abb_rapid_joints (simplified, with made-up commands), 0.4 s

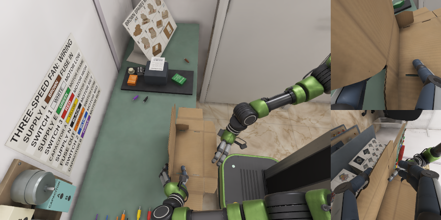R joints -24 -18 96 17 -51 -52, 403 38 882, 43 84 -34, 0 38 93, 53, tips 0 -35 145, 12 34 146, -12 34 146. L joints 8 27 42 44 -100 -44, 597 95 907, 33 -86 -39, -87 -12 -47, 53, tips 0 68 144, 12 0 143, -12 -3 143. Torso joints 756. Base. Camera 559 306 1706, 9 -52 -85, -99 -12 -4
T_ROB_R: MoveAbsJ [-23.7,-17.9,96.1,17.2,-51.0,-52.4], v10, fine, tool0;
T_ROB_R: g_MoveTo 52.5;
T_ROB_R: Set_thumb [0.0,-35.3,145.4];
T_ROB_R: Set_index [11.5,34.3,146.4];
T_ROB_R: Set_middle [-11.5,34.3,146.4];
T_ROB_L: MoveAbsJ [8.5,27.4,42.0,43.8,-100.3,-43.8], v10, fine, tool0;
T_ROB_L: g_MoveTo 52.8;
T_ROB_L: Set_thumb [0.0,68.2,143.8];
T_ROB_L: Set_index [11.5,-0.4,142.6];
T_ROB_L: Set_middle [-11.5,-2.8,143.2];
Set_torso [756.2];
Set_base [0.0,0.0,0.0];

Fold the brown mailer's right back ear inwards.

T_ROB_R: MoveAbsJ [-23.8,-18.2,98.9,16.6,-53.5,-51.4], v30, fine, tool0;
T_ROB_R: Set_thumb [0.0,-35.4,145.7];
T_ROB_R: Set_index [11.5,34.2,146.7];
T_ROB_R: Set_middle [-11.5,34.2,146.7];
T_ROB_L: MoveAbsJ [8.3,25.8,43.2,41.4,-97.3,-46.4], v30, fine, tool0;
T_ROB_L: g_MoveTo 69.9;
T_ROB_L: Set_thumb [0.0,87.6,135.8];
T_ROB_L: Set_index [11.5,4.6,139.6];
T_ROB_L: Set_middle [-11.5,-3.3,143.8];
Set_torso [754.9];
Set_base [0.1,0.0,0.0];
